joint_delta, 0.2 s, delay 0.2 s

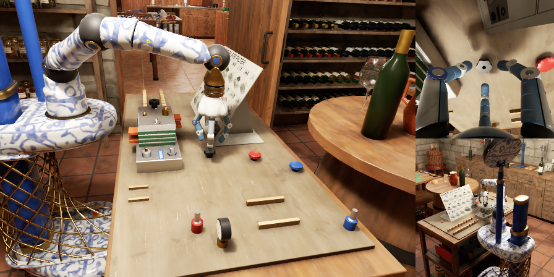R joints 61 60 54 64 -46 77 34, 535 -344 71, -1 1 -100, 68 -73 -2, 53, tips 0 -34 147, 30 17 147, -29 18 146. Torso joints 481. Base. Camera 329 -1116 479, 22 87 -45, 97 -22 4

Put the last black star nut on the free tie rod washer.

R501506495507497487503501t500499500i500500500m499501500 B500500500
